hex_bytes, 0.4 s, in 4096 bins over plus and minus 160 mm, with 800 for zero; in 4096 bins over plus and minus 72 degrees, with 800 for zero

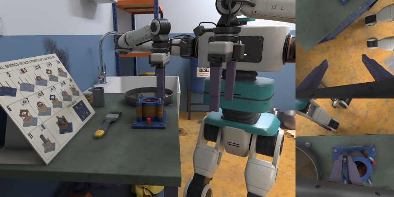R 48 233 892, 0 100 0, -28 0 -96, 14. L 206 187 620, 0 100 0, 60 0 80, 106. Base. Camera 331, -1 27 96, 100 2 0

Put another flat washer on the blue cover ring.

7D47E6729800800800C608008008008008008002C6800800800
